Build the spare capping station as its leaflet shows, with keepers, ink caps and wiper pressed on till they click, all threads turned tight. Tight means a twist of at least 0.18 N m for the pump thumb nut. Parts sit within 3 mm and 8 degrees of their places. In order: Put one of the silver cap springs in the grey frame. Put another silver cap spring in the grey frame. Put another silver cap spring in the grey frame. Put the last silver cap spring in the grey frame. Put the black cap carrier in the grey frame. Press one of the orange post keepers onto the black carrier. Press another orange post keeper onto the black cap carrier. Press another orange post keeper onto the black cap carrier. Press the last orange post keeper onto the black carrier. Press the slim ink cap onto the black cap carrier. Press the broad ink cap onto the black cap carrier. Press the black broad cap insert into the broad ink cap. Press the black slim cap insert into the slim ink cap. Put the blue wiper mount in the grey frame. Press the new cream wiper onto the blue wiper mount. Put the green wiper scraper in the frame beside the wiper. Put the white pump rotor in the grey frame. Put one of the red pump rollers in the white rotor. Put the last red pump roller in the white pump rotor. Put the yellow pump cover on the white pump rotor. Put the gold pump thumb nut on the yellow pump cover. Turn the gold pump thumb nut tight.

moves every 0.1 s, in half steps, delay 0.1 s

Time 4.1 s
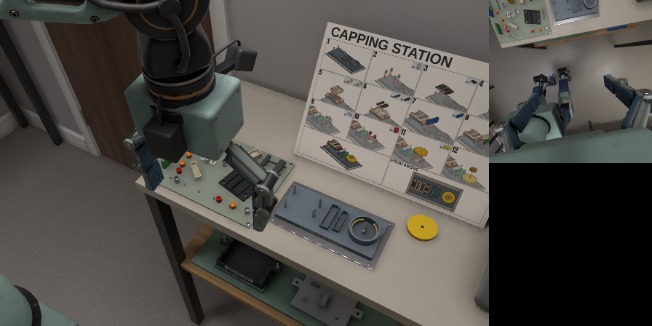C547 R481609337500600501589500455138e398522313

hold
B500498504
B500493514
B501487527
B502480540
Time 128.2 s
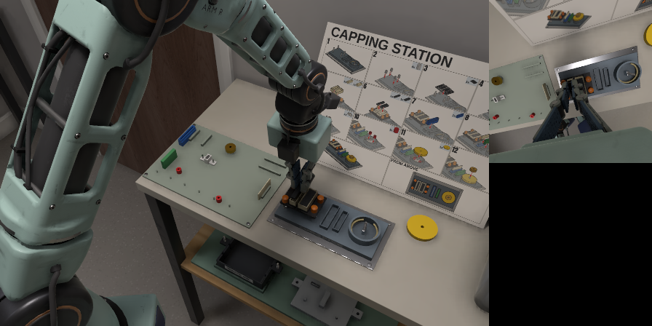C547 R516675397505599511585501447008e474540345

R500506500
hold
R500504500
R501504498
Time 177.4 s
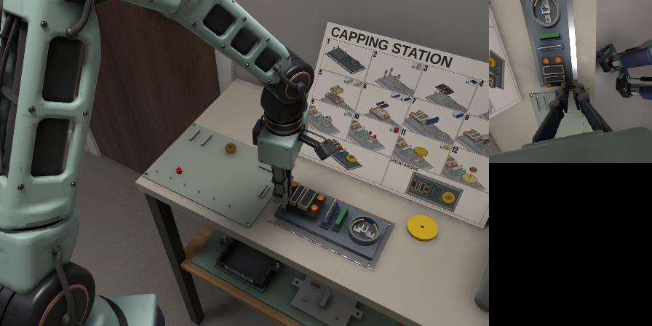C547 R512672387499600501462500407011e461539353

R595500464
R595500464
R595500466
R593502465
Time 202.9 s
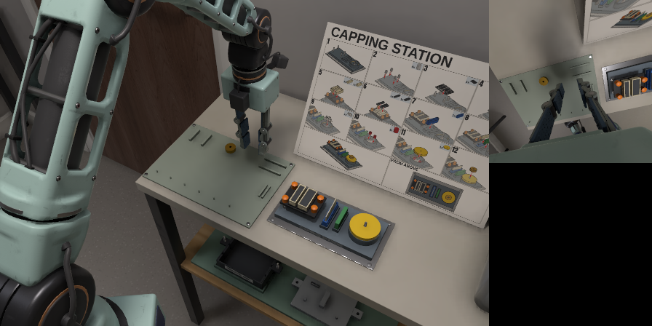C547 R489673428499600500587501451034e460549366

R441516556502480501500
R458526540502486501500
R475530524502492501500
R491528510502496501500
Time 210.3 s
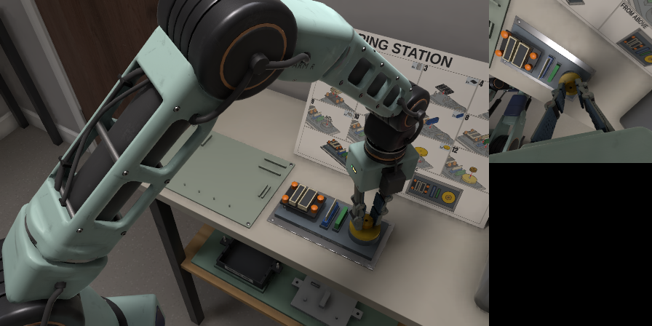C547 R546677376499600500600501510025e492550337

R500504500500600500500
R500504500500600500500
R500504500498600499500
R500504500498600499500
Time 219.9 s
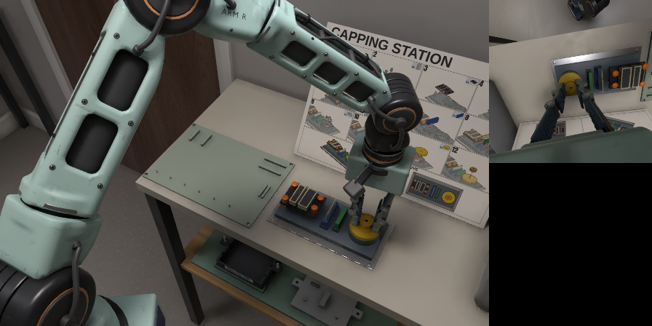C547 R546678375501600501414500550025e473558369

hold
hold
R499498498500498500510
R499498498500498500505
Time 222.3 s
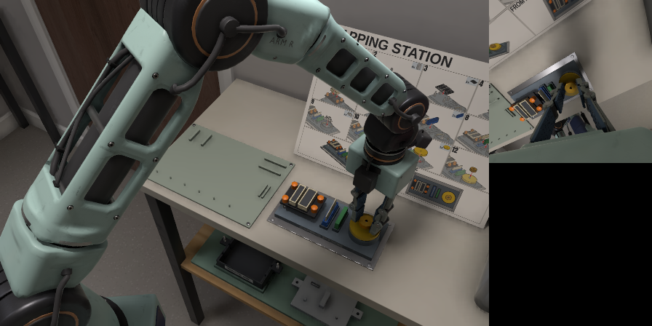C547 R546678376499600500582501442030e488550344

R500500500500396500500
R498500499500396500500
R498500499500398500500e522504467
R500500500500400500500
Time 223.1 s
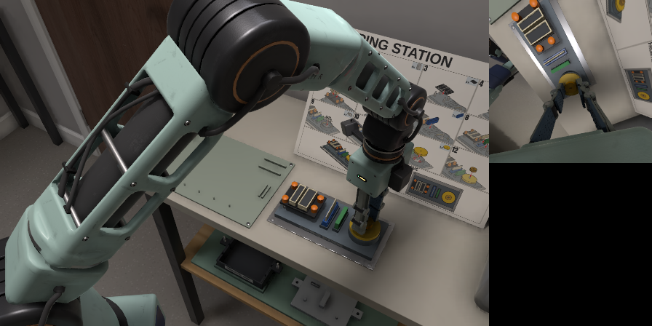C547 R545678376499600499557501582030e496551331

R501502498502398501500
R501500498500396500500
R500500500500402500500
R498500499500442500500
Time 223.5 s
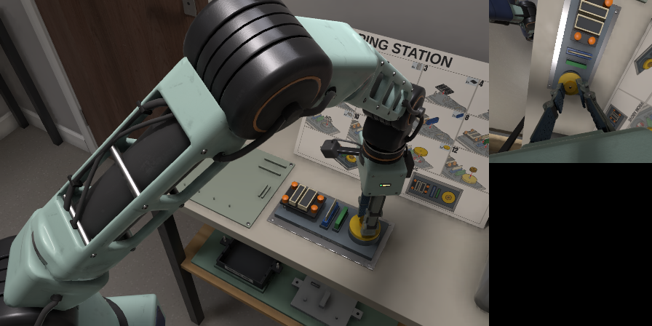C547 R545678376500600499485501599030e499553325

R500500500500480500500
R500500500
R500500500502500501486
hold
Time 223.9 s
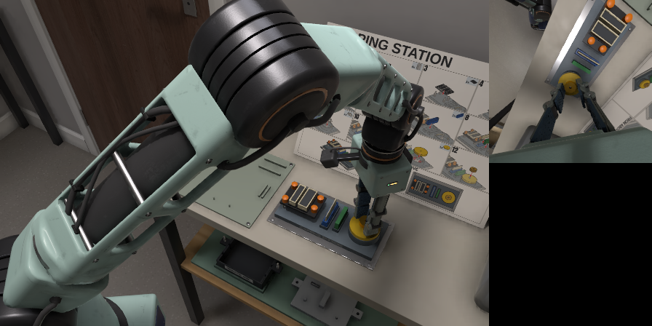C547 R545678376500600499476500597028e500553324

R500500500
hold
R500500500500508500500
R499500502500544500500
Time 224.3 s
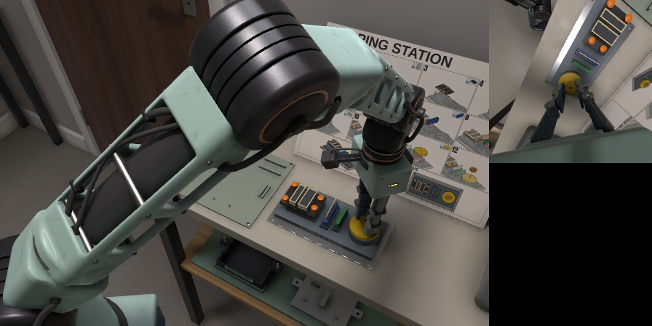C547 R545678376500600500478500598025e499553324

R499502502500582500500
R499502502500600500500
R499502502500602500500
R499502502498604499500
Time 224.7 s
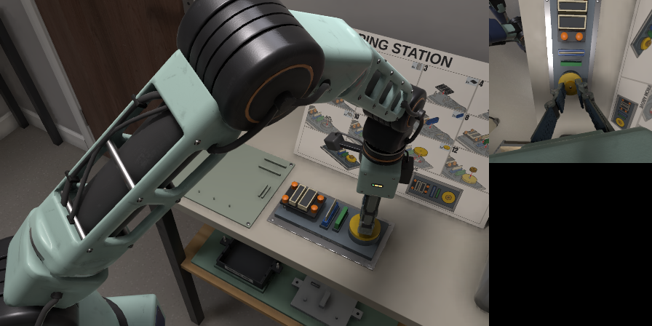C547 R545678376499600500546500589025e496551330

R499502502498604501500
R499502502499604502500
R499502502500602500500
R499502502498602499500
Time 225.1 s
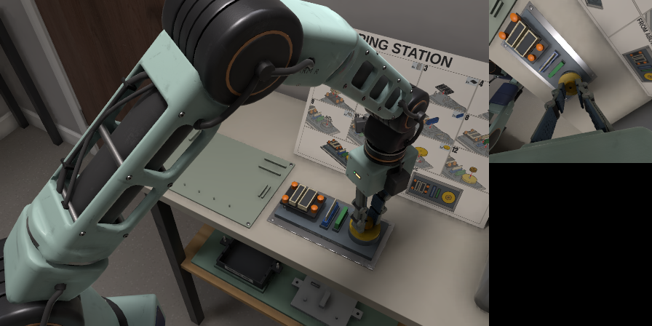C547 R546678376499600500595501531025e493550336

R499502502498604499500
R501502502500604500500
R501502502500604500500
R501502502498602499500
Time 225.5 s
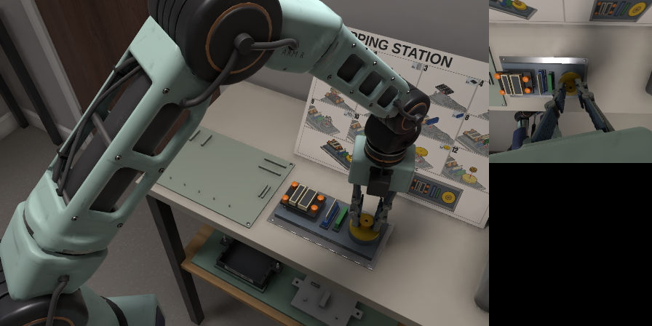C547 R546678376499600501589502454025e489550342

R502500501498604499500
R502500501500604500500
R502500501501604498500
R502500501499602498500
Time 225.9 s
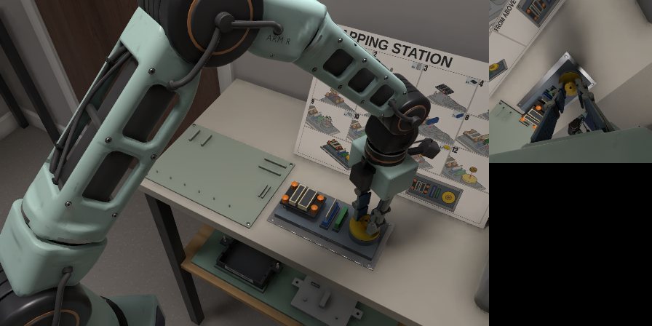C547 R546678376499600501530501405025e485551349

R502500501498602499500
R502500501498600499500
R502500499499602498500
R501500498499604498500e482506526
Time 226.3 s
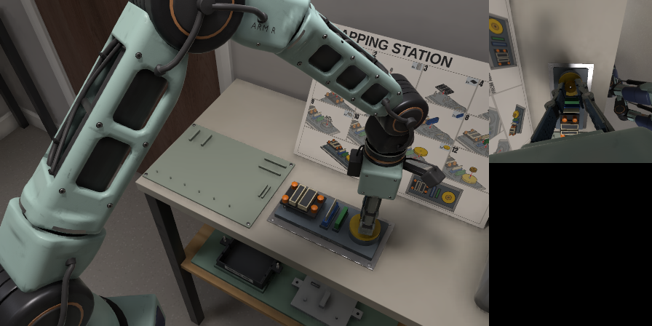C547 R546678375500600501455501411025e481552355

R501500498498604499500
R501500498500604500500
R500500500500604500500
R500500500498604499500
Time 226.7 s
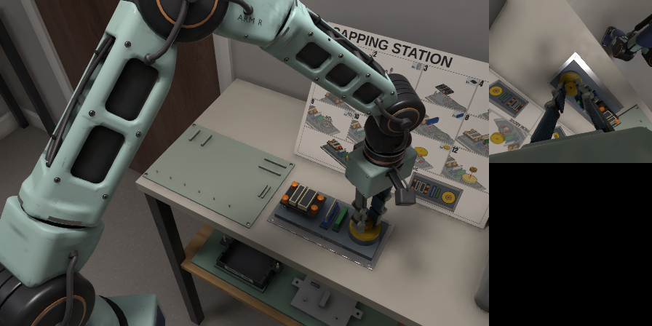C547 R546678375500600501405500470025e477554361

R500500500498600499500
R500500500498602499500
R500500500498594499500
R500500500500560500500
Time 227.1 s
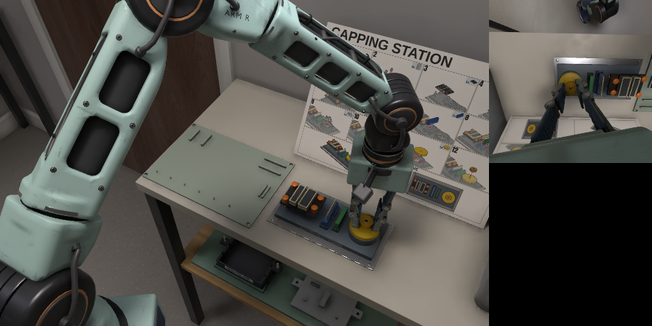C547 R546678375500600500410500544025e473558368

hold
hold
hold
R500500500500500500510
R500500500500500500505
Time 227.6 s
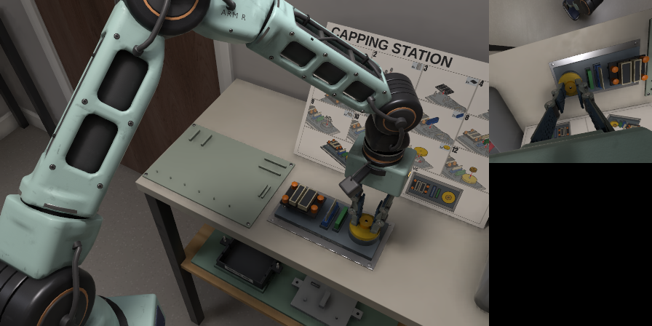C547 R546678375500600500414500552025e473559369

hold
hold
R500500500500476500500
R500500500500434500500
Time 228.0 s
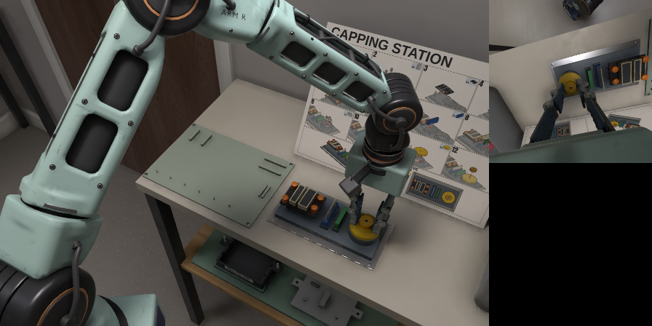C547 R546678375500600500413500550030e473558368

R501500498500406500500
R502500499500398500500
R502500501500398500500
R502500501500398500500
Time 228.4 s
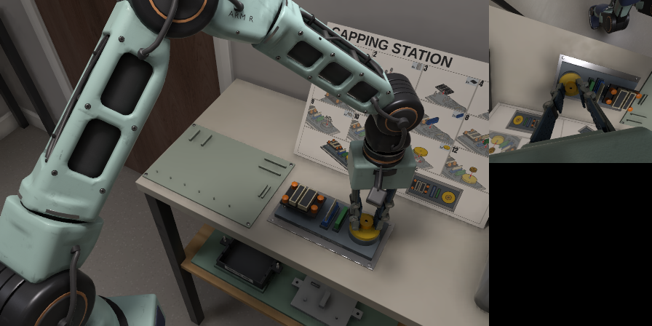C547 R546678375500600500402500483030e477555362

R500498500500398500500
R500500500500396500500
R500500500502396501500
R500500500502398501500
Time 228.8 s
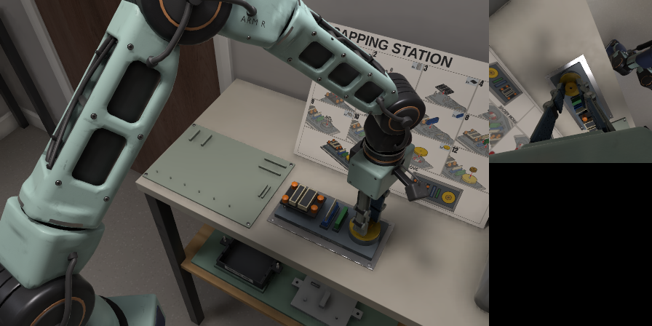C547 R546678375501600500442501418030e481552355

R500498500500398500500
R499498502499398502500
R499500502499398502500
R500502500500398500500
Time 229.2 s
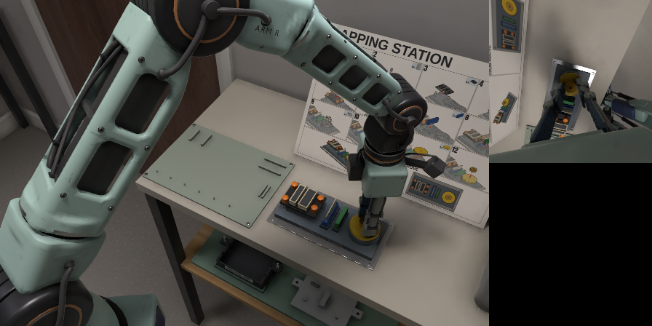C547 R546678376499600501517501401030e485551349

R499500502502398501500
R499500502502400501500
R499500502500398500500
R498500501500396500500
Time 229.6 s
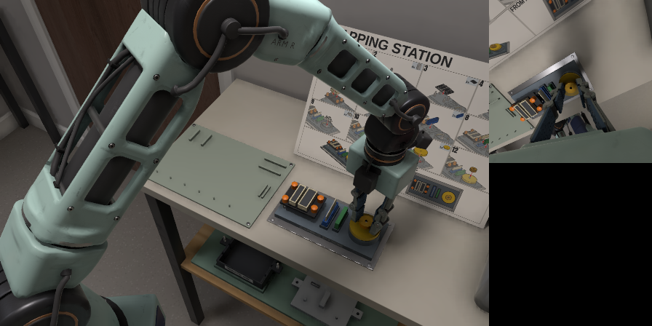C547 R546678376499600501582501442030e489550343

R500500500500398500500
R500500500500398500500
R498500499499398502500
R498500499500396500500
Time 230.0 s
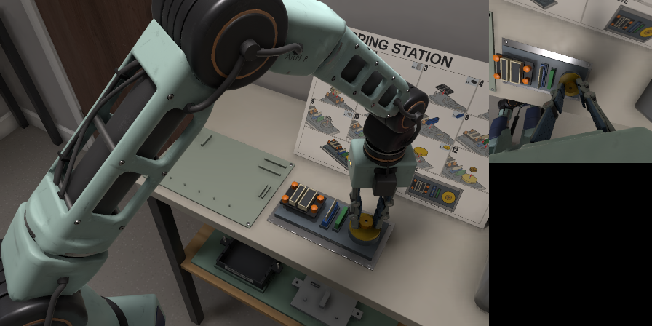C547 R545678376499600500599501517030e492551337

R500500500502396501500
R500500500502396501500
R501502498500398500500
R498502499500398500500
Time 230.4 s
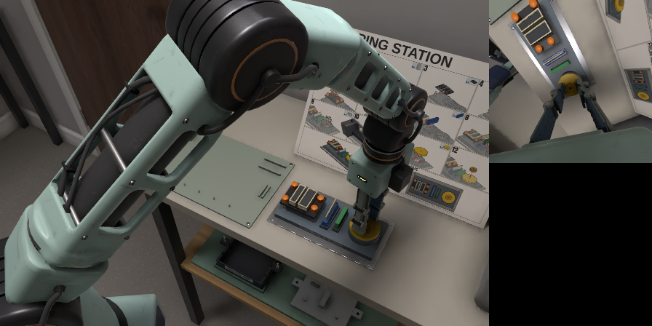C547 R545678376499600500557501582030e496551331

R498500499500398500500
R501500498500396500500e520510464
R501500498500422500500
R500500500500462500500
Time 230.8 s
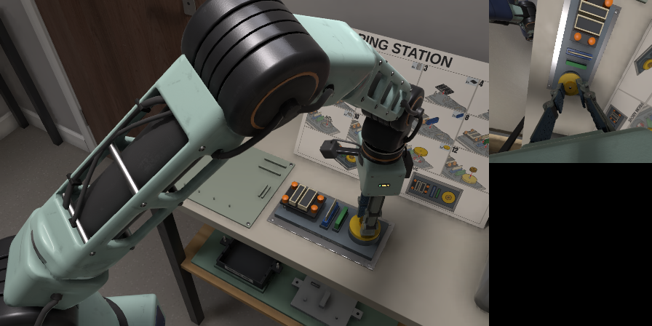C547 R545678376500600499485501599030e500553324

hold
R500500500
R501500498500502500486
R500500500
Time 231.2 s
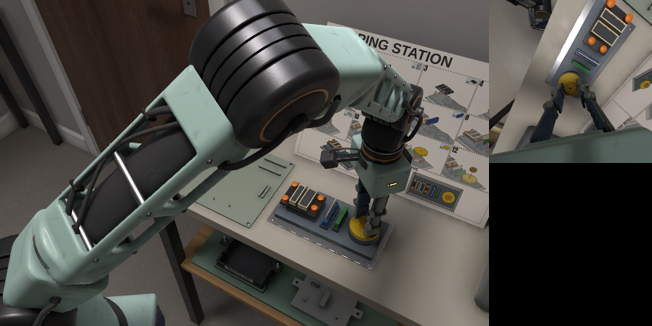C547 R545678376500600499476501597030e500553324

hold
hold
hold
hold
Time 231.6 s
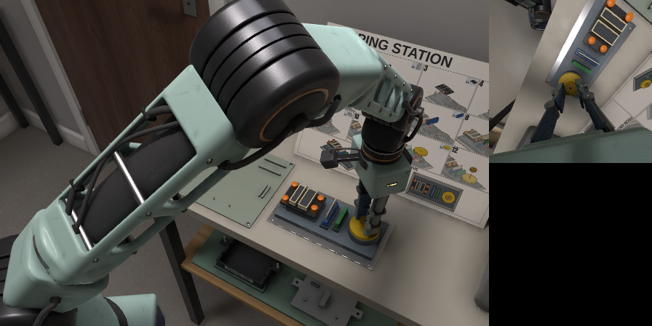C547 R545678376500600499476501597025e500553324

hold
hold
R500500500502524501500
R499500502502564501500
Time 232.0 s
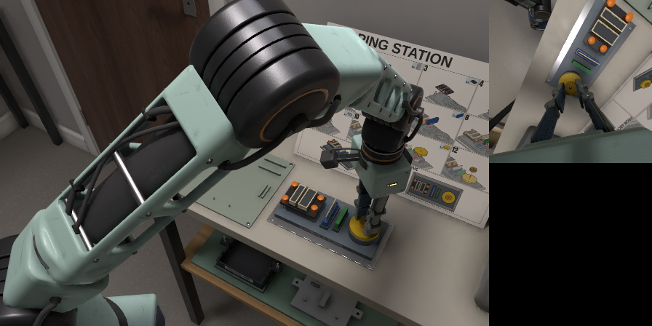C547 R545678376500600499484501599025e499553324

R499500502500592500500
R499500502500602500500
R499500502500604500500
R499500502500600500500
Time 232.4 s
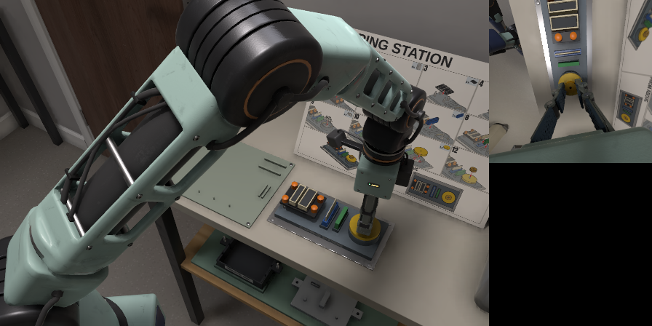C547 R545678376499600500554500584025e496551330

R499500502499602502500
R499500502498602501500
R499500502498602499500
R499500502498604499500
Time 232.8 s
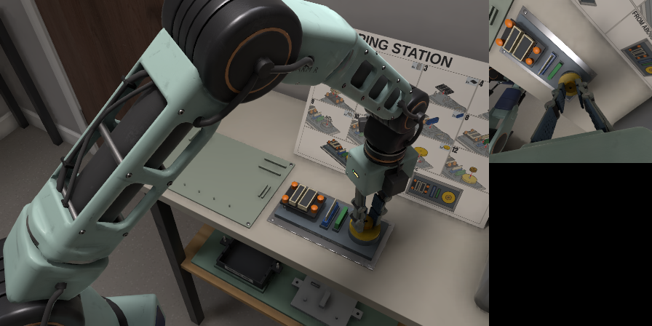C547 R546678376499600500598501521025e492550337

R501500502500604500500
R501500502500604500500
R501500502500604500500
R502500501498604499500
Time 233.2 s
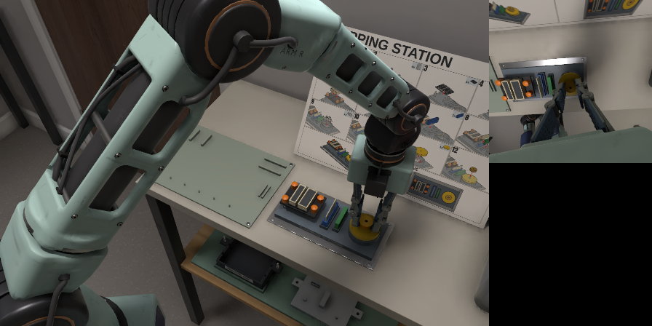C547 R546678376499600501584502445025e489550343

R502500501498602499500
R502500501500602500500
R502500501501602498500
R502500501499602498500
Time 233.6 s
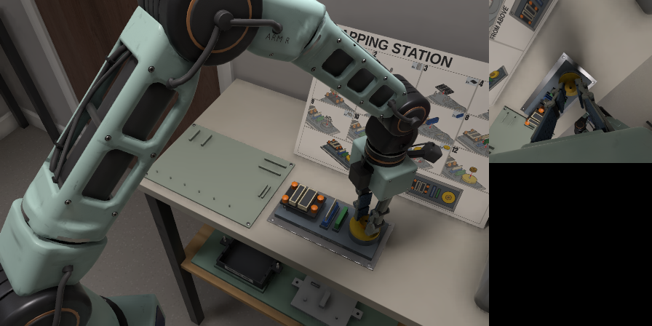C547 R546678375499600501521501402025e485551349

R502500501498604499500
R502500501498604499500
R500500500499602498500
R500500500499604498500
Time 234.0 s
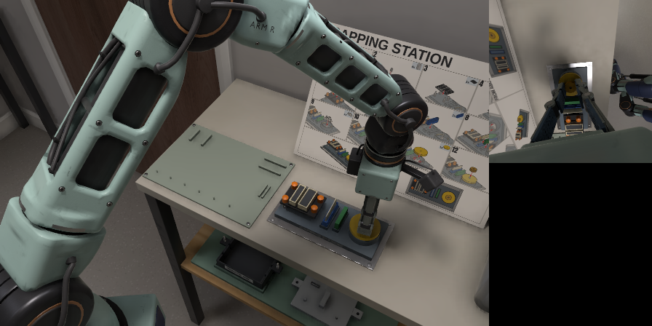C547 R546678375500600501446501416025e481552356

R500500500498604499500
R500500500500604500500
R500500500500604500500
R500500500500604500500
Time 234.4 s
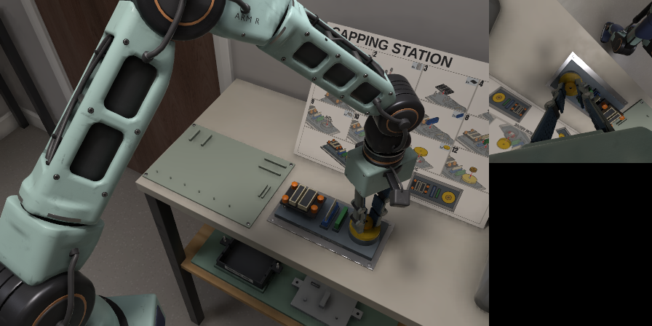C547 R546678375500600501402500480025e476555363

R500500500498600499500
R500500500498602499500
R500500500498580499500
R500500500500536500500
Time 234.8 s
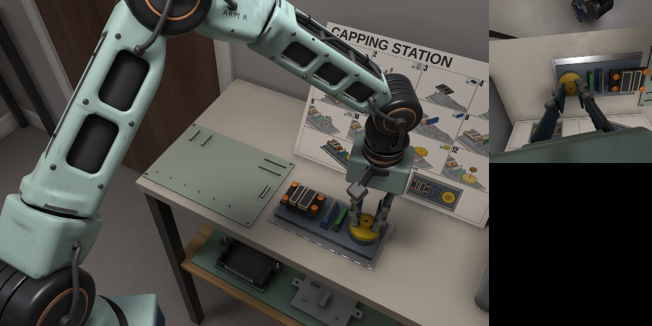C547 R546678375500600500413500549025e473559369

R500500500500508500500
hold
hold
R500500500500500500510
R500500500500500500505
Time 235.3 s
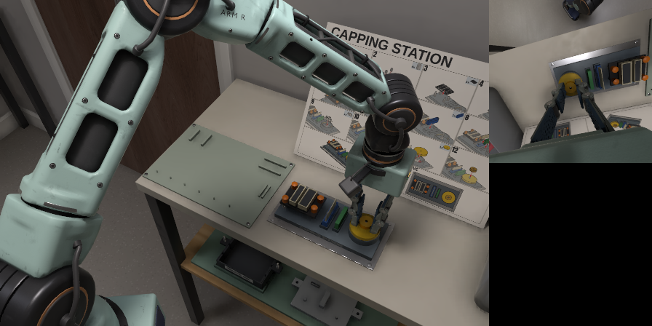C547 R546678375500600500415500552025e473559370

hold
R500500500
R500500500500476500500
R500500500500434500500
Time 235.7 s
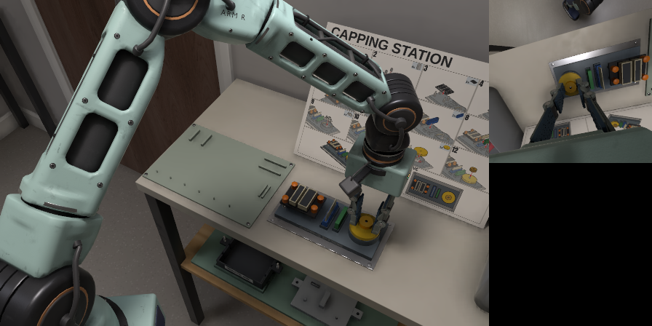C547 R546678376500600500411500546030e473559369

R501500498500406500500
R501500498500398500500
R501500498500396500500
R502498501500396500500
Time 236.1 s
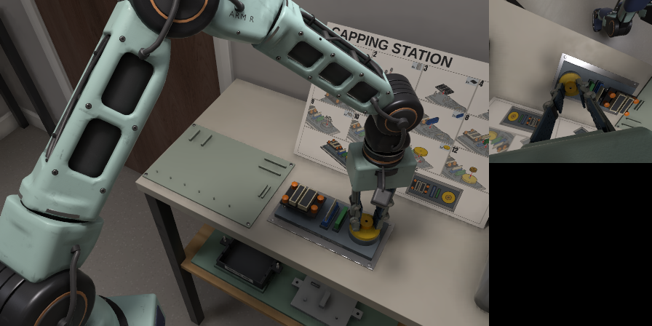C547 R546678375501600500404500473030e477555363

R502498501500398500500
R502500501500396500500
R500500500502398501500
R499498502502396501500
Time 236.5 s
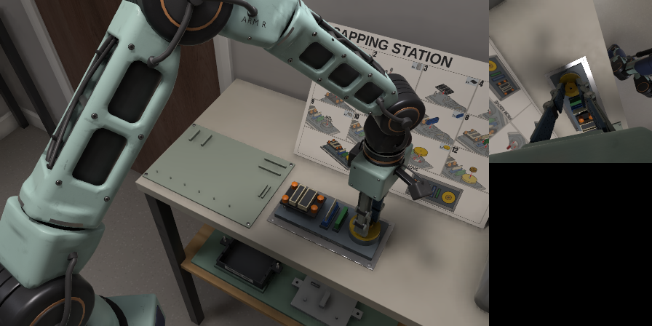C547 R546678375501600501451501413030e481552356

R500498500499398502500
R499500502499398502500
R499500502500398500500
R500500500502400501500e520496464
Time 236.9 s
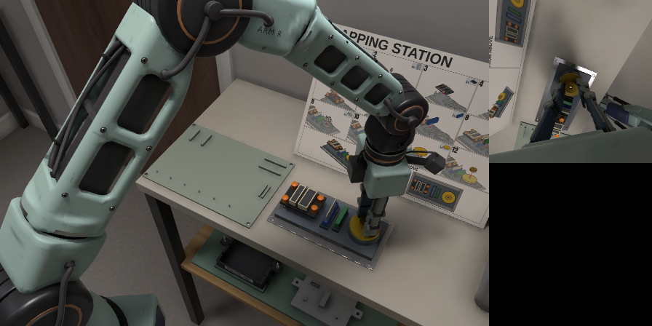C547 R546678376500600500527500404030e484551350

R499500502501398502500
R500500500500398500500
R498500501500398500500
R498500501500396500500
